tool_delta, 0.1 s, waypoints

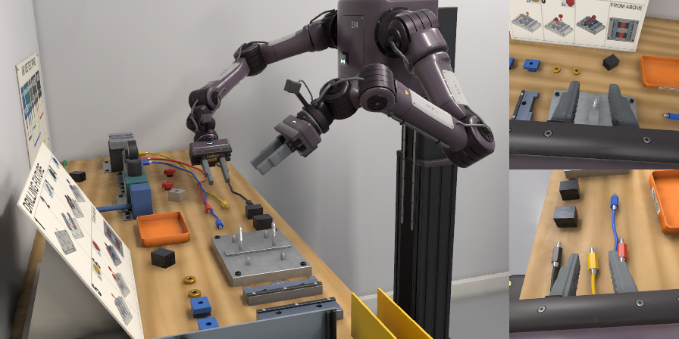R -112 435 1513, 26 59 -76, -95 1 -32, 34. L 1 301 1135, -79 58 -22, -27 0 96, 34. Base. Camera 1358, -1 26 96, 100 4 0

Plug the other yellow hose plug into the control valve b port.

R499498509499500500500 L500501500500500500500 B500500500
